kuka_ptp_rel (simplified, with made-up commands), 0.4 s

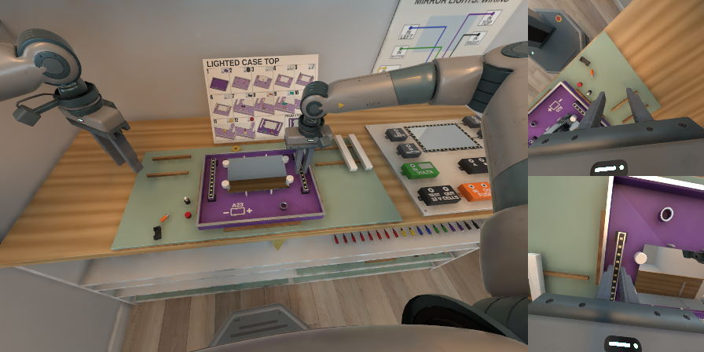R joints 97 40 -112 109 -91 72 -109, 575 -208 38, 0 0 -100, 5 100 0, 15. L joints 99 52 -92 113 97 -93 26, 554 283 171, 0 0 -100, 56 83 0, 50. Torso joints 655. Base. Camera 132 -11 574, 62 -10 -77, -15 -99 0

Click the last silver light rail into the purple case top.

R: PTP_REL {A1 -0.07, A2 -0.10, A3 -0.02, A4 0.07, A5 -0.15, A6 0.00, A7 0.22}
R: GRIP(25.9)
L: PTP_REL {A1 -0.01, A2 0.05, A3 0.00, A4 0.13, A5 -0.04, A6 0.03, A7 0.08}
